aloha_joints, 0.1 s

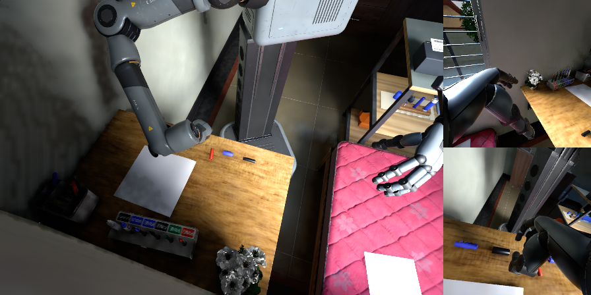R joints -17 76 -19 104 -91 87 62, 216 -366 43, -14 -22 -97, -67 74 -8, 13, tips 17 26 107, 26 67 109, 6 44 75, -13 40 66. L joints 60 75 -80 106 -34 21 151, 523 46 265, -21 -60 -77, -83 52 -18, 96, tips 17 13 122, 29 -106 123, 6 -107 125, -18 -107 121. Torso joints 682. Base. Camera 686 -356 754, -50 10 -86, 21 98 -1
[1.053, 1.301, -1.396, 1.848, -0.588, 0.362, 2.641, 1.00, 0.017, 0.013, 0.122, 0.029, -0.106, 0.123, 0.006, -0.107, 0.125, -0.018, -0.107, 0.121, -0.305, 1.321, -0.331, 1.822, -1.590, 1.525, 1.085, 0.14, 0.017, 0.026, 0.107, 0.026, 0.067, 0.109, 0.006, 0.044, 0.075, -0.013, 0.040, 0.066, 0.682, 0.000, 0.000, 0.000]

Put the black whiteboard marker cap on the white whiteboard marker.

[1.052, 1.300, -1.395, 1.847, -0.587, 0.362, 2.640, 1.00, 0.017, 0.013, 0.122, 0.029, -0.106, 0.124, 0.006, -0.107, 0.125, -0.018, -0.107, 0.121, -0.300, 1.316, -0.334, 1.816, -1.589, 1.527, 1.086, 0.14, 0.018, 0.025, 0.108, 0.026, 0.067, 0.110, 0.006, 0.044, 0.075, -0.013, 0.040, 0.066, 0.682, 0.000, 0.000, 0.000]
